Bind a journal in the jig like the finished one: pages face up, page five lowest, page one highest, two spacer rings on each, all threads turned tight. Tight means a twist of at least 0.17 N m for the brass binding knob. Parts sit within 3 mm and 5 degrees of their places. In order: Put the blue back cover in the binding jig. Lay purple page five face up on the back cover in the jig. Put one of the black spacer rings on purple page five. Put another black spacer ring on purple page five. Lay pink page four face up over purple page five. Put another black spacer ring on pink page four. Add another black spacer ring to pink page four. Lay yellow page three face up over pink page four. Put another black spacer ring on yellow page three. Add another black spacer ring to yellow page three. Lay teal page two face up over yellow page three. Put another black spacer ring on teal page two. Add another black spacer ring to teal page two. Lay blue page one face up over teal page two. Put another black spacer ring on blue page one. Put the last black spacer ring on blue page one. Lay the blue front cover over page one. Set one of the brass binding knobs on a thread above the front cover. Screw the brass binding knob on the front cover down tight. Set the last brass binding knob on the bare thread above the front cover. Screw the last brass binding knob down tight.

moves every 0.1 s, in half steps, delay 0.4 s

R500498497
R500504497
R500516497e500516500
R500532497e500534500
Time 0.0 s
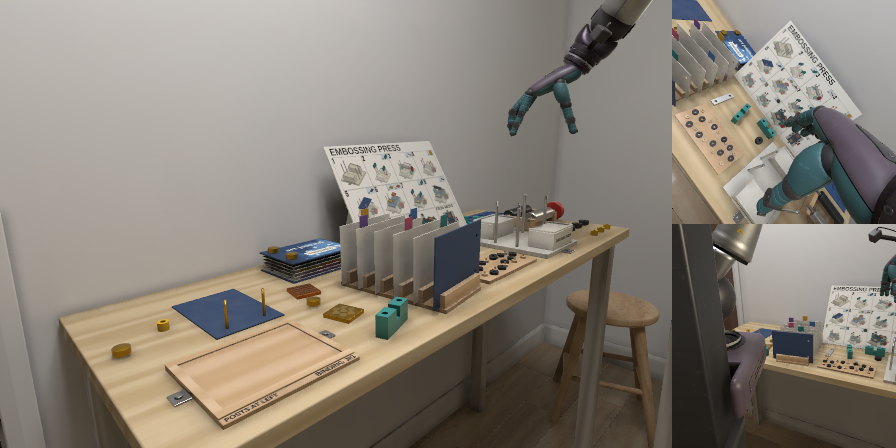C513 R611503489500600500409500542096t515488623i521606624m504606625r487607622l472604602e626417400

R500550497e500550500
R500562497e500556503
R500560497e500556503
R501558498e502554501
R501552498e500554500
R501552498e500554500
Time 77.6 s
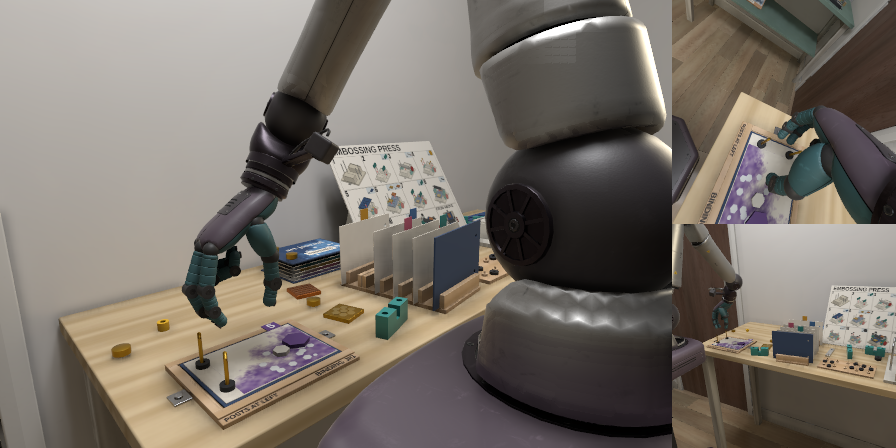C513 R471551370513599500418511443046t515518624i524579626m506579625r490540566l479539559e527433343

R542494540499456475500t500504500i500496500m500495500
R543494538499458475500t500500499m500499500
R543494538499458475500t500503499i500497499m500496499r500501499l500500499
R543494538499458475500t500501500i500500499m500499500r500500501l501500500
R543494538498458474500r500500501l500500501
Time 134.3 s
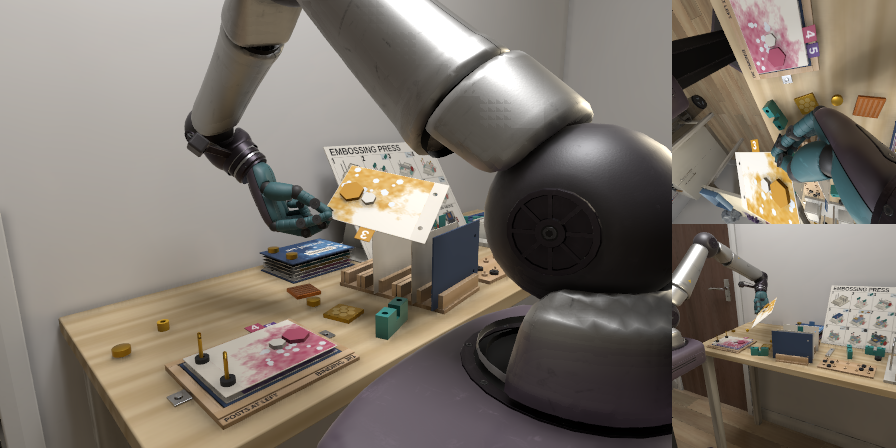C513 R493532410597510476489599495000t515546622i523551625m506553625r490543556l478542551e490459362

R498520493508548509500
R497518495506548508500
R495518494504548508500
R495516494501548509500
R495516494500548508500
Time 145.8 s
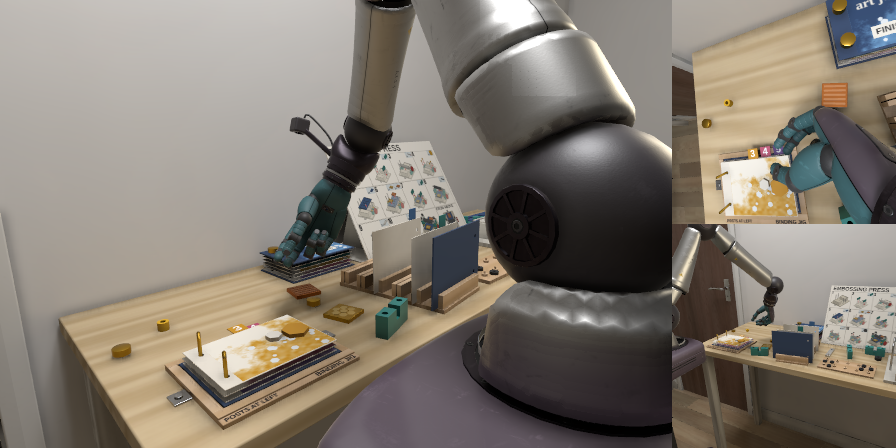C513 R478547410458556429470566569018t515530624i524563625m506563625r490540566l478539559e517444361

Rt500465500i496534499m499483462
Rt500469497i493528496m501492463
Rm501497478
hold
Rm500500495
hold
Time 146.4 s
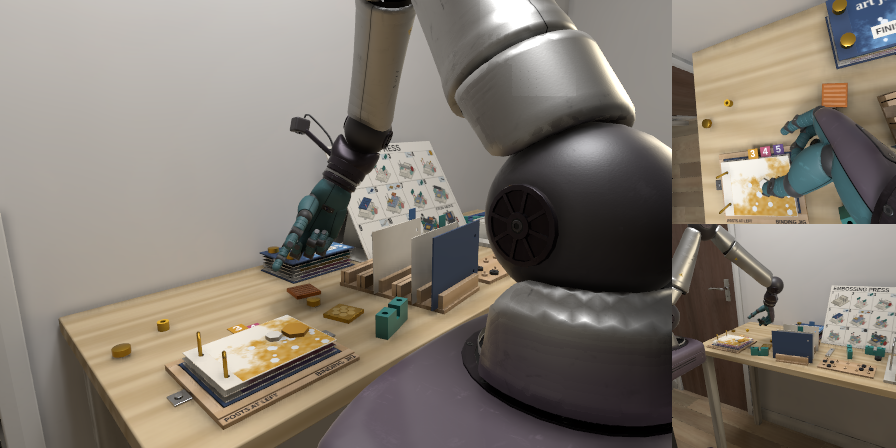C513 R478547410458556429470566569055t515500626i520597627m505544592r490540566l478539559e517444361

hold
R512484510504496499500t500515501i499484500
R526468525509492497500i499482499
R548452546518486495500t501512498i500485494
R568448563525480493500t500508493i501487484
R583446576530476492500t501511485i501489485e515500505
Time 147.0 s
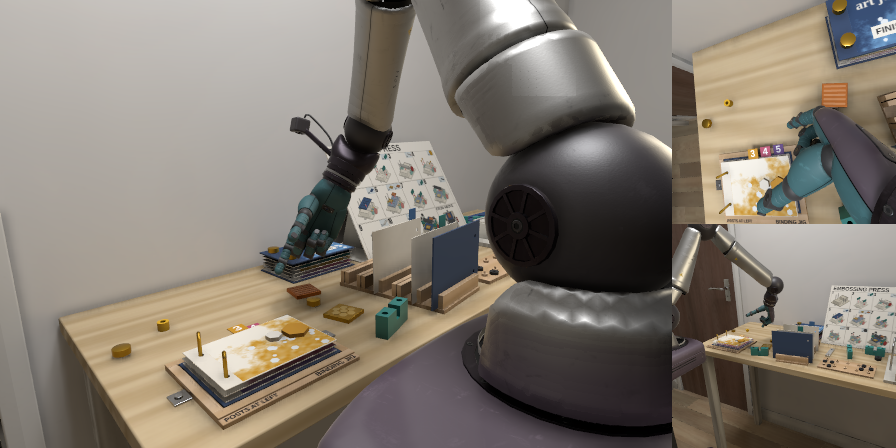C513 R478547410458556429470566569071t515488623i516606624m506544575r490540566l478539559e517444361

R590448580532474491500t500510485i501491491
R594452582532474491500t501511490i501491498
R599458581532474491500t501511496i501495500
R604468576532474491500t501510498i500495500
R610478570531476493500t501506499i501496500
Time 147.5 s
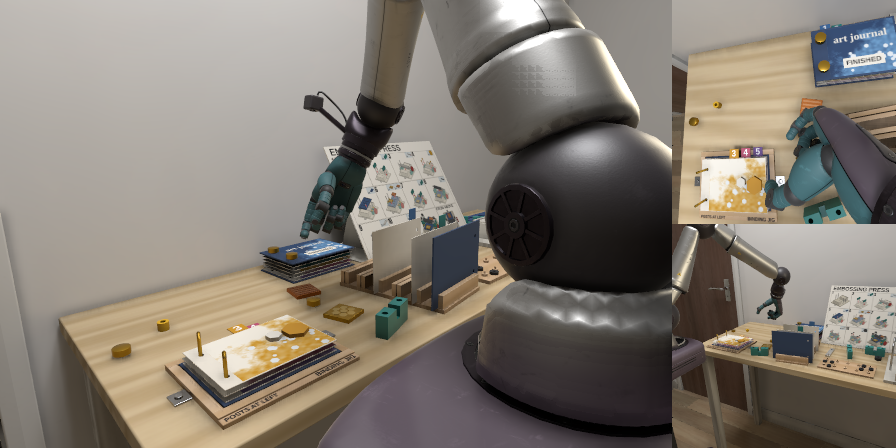C513 R488539420467567433465557574035t516510617i516577610m506544575r490540566l478539559e520442360

R615488563531476493500t500498499i501497499m500500499
R618496558531476493500t500497500i500498500
R618498558531476493500t500501500
R618496558531476493500
R618498558531474493500t500501500i500498500m500500501
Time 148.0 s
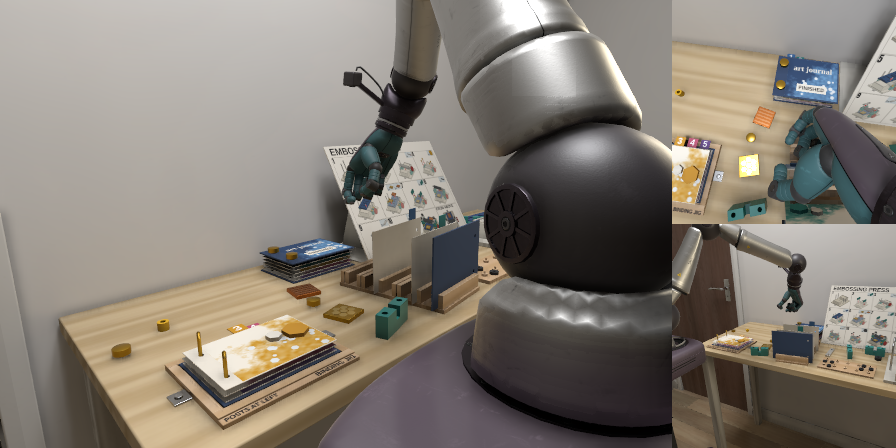C513 R512531439485584448452540578014t517526606i517568608m506544574r490540566l478539559e527445366

R619504556531474493500t500505499i501494498m500500499r500500499l501500499
R621518550533472494500t500502500i500500499m500500501r500500501l501500501e553528533
R619532541533470496500i500502500r500500501l500500501
R615554527530468499500m500500501
R608570515527468502500
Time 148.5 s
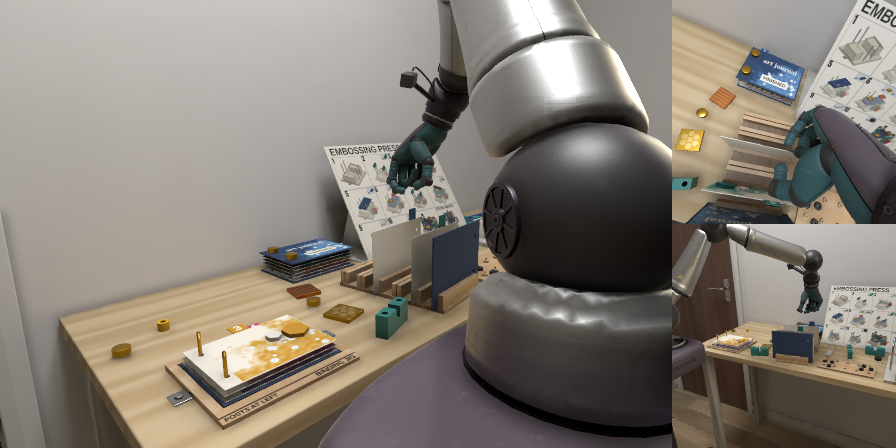C513 R535531451496593464441527576014t517526606i517566608m506544574r490540566l478539559e535447370

R600588502524470503500
R589598490522472505500
R577606482519474506500
R566606476515478507500
R548592479511484505500
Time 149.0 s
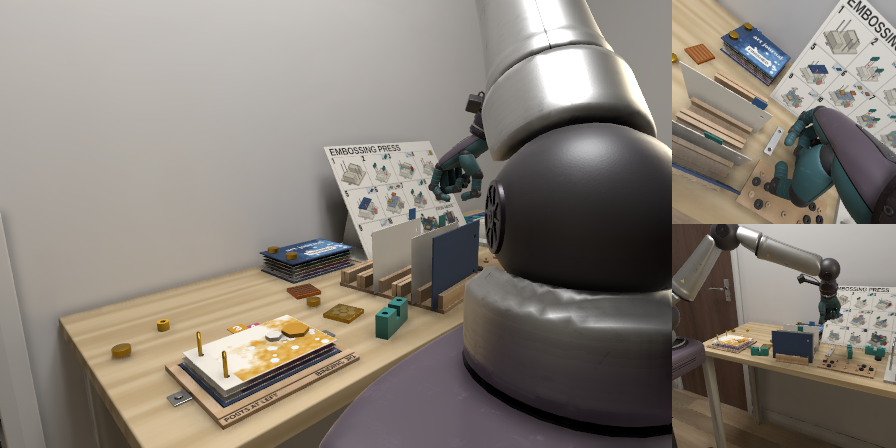C513 R560540461504599485426512566012t517528606i518566607m506543574r490540566l478539560e548454377

R530572484507490504500
R513542491
R504520495
hold
hold
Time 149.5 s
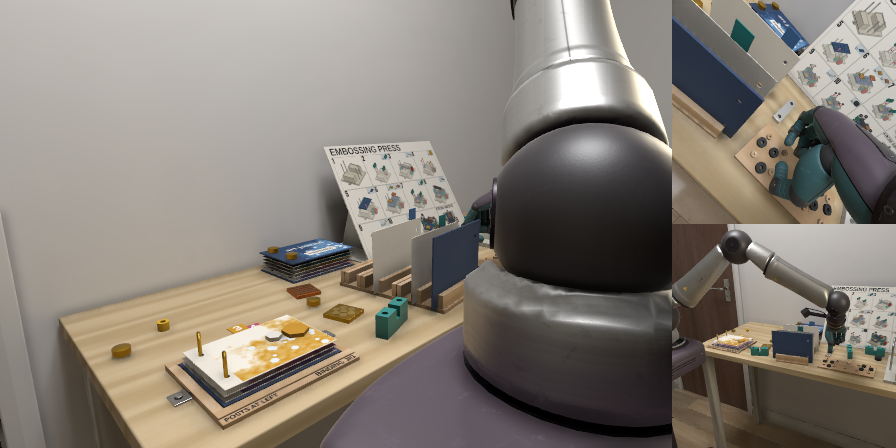C513 R576561459501600498415502553012t517528606i518566607m506543574r490540566l478539560e563465382

hold
R499512497
R497524497
R497532497
R499532497e498518512
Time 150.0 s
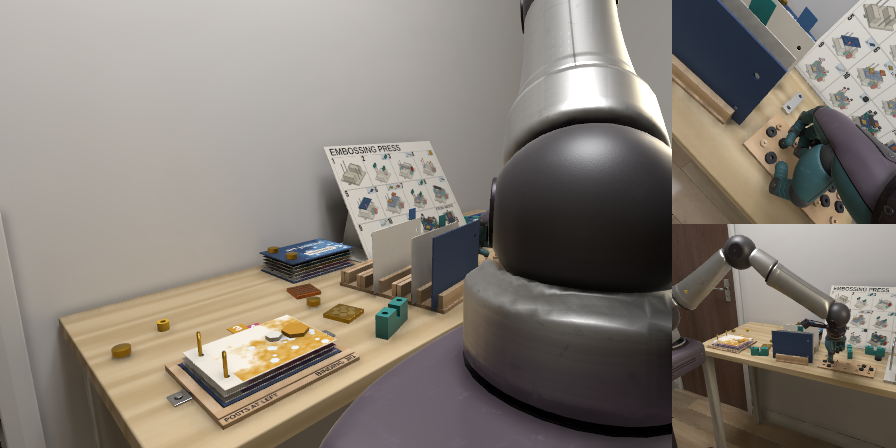C513 R578567458500600500414500551012t517528606i518566607m506543574r490540566l478539560e566468383

R498528499
R498524499
hold
hold
hold
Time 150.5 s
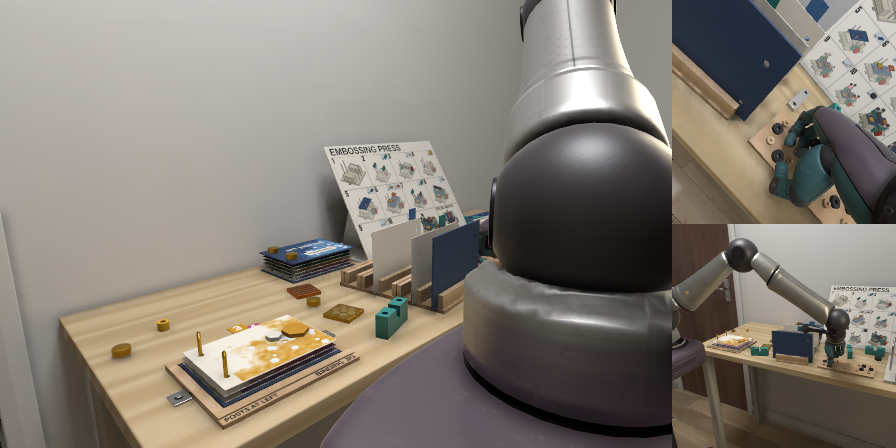C513 R577572458500600500414500551012t517528606i518566607m506543574r490540566l478539560e567470385

hold
Rt500505500i500495500
hold
Ri500495500
Ri501495500
Ri501495500
Rt501498499i500499499r500500499
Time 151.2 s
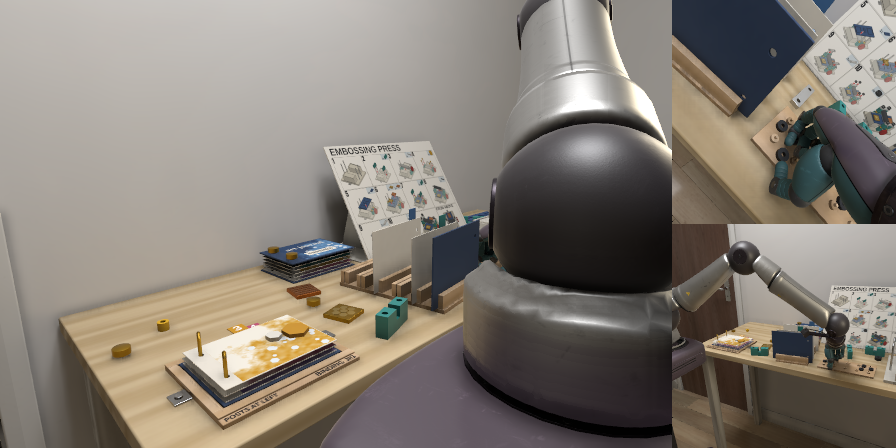C513 R577575458500600500414500551010t517529606i518565608m506543574r490540566l478539560e566472386

Rt501500499m500500497r500500497l501500498
Rt501503499i500498499
R501494498m500500497r500500497l501500497
R499486497t500502500i500497500m500500497
R499472497r500501498l500501498
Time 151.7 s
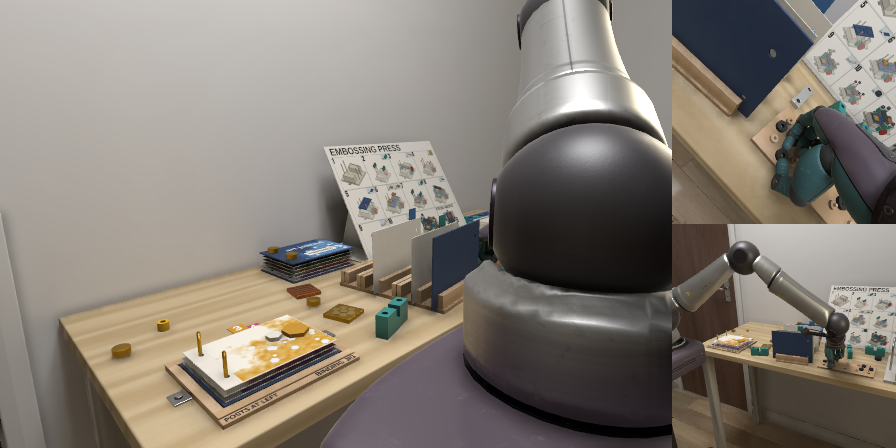C513 R577575458500600500414500551005t517531606i518560608m506543574r490540566l478539560e566472386

R499458497502500501500t500502499
R497436497503500503500m500500499r500501499
R492412498505502506500
R485388495506504506500
R473376492508504509500
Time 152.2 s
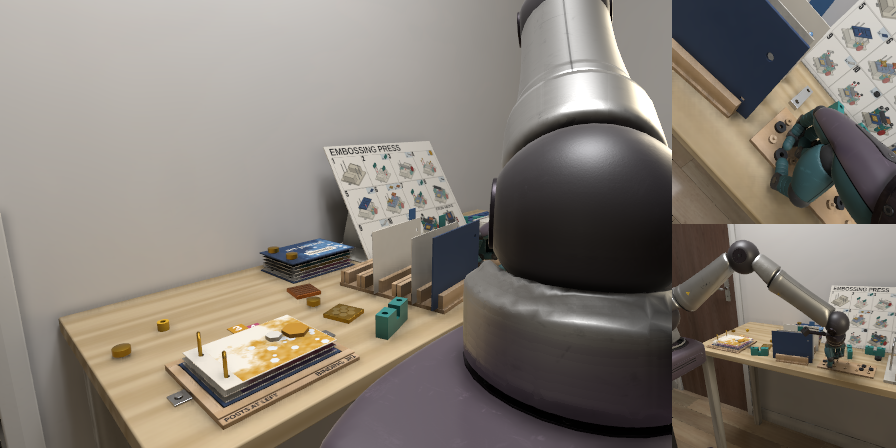C513 R577572458500600500414500551004t518532607i518559608m506543569r490541562l479540556e566470385

R459374483508502509500
R445378475507500511500
R429392465506496508500
R412412454504490508500
R399434441501486504500e449440442
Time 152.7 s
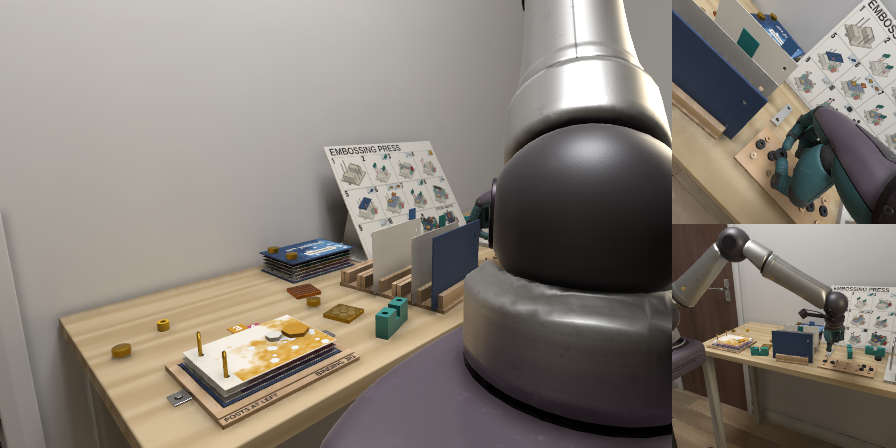C513 R574552457496600504415494552004t518532607i518559608m506543568r490541561l479540556e563458376

R390456435499482504500
R385472431497480503500
R384486428496480501500
R384498428494478500500i501497498l500500499
R382506428494478498500
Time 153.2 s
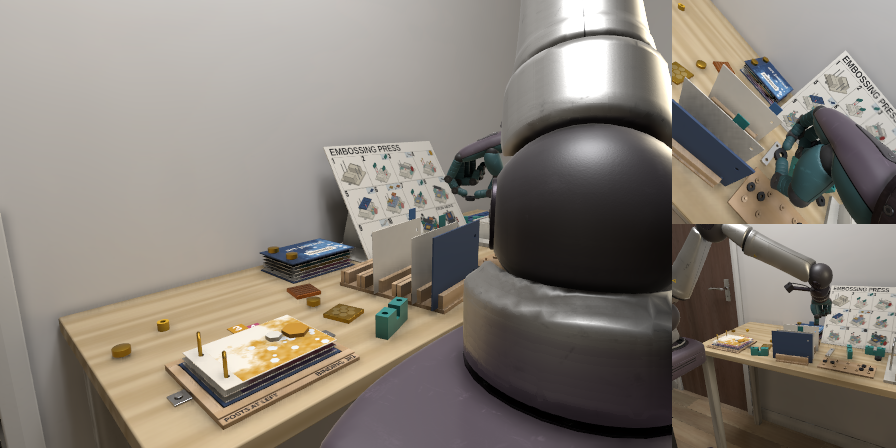C513 R559534451491599507413488549004t518532607i518559608m506543568r490541561l479540556e556446366

R384512428494476498500
R382518428494474498500
R384522428495474496500
R386526427495472494500
R389530426497472495500
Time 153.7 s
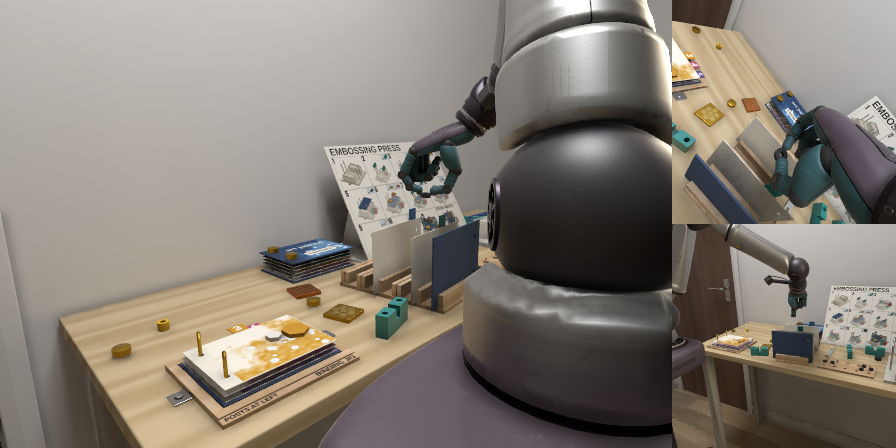C513 R535531436490599503407489536004t518532607i518559608m506543568r490541561l479540555e547438355

R390532422499472496500
R393532421501472496500
R394532417501470496500
R396530416501470496500
R397530414501472496500
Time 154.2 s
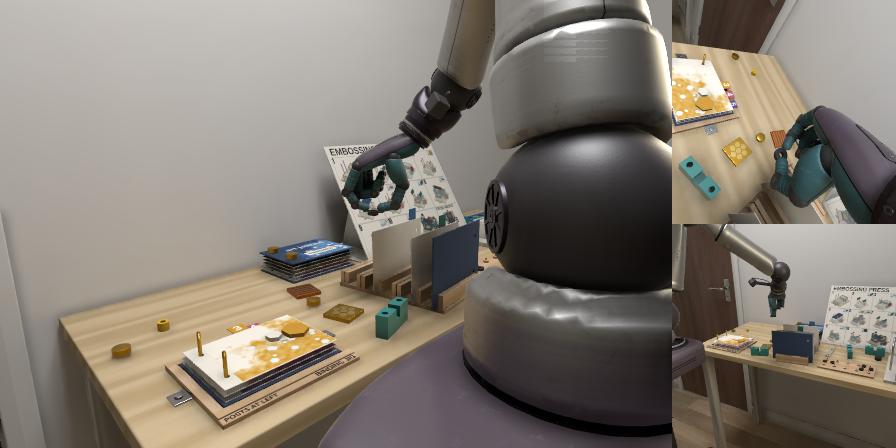C513 R510536421493600498402493517004t518532607i519559608m506543568r490541561l478540555e541435350

R397530414503472497500
R398530412503472499500
R398532412503472499500
R399532412503472499500
R401532413503474499500
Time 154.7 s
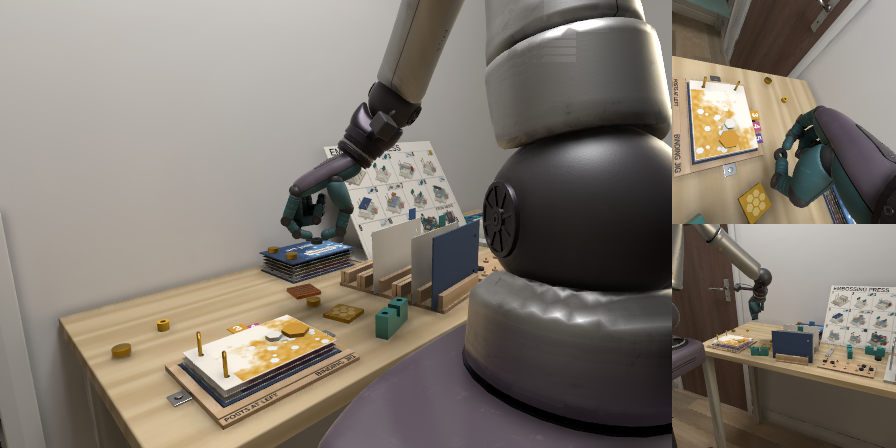C513 R488543404497600497400496496004t518532607i519559608m506543568r490541561l478540555e535434347

R405532416503474499500
R418534426503478499500
R438534443503482499500e461514519
R463528463
R483516482
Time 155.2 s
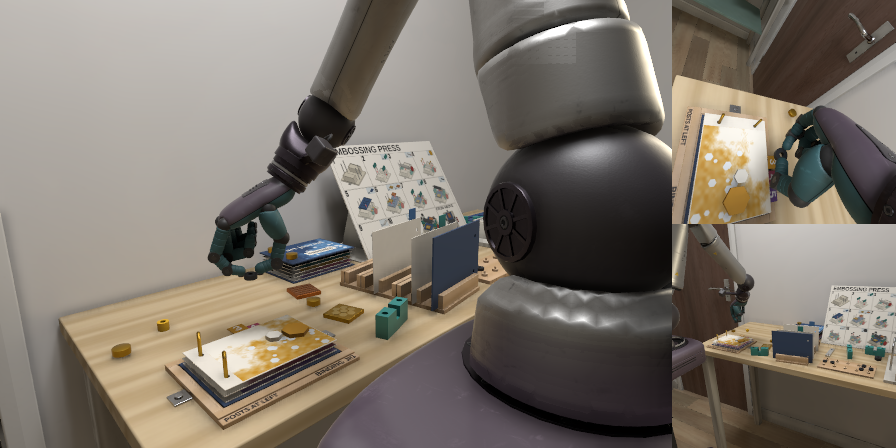C513 R466550386499600498403499476004t518532607i519559608m506543568r490541561l478540555e529435348

hold
hold
hold
hold
hold
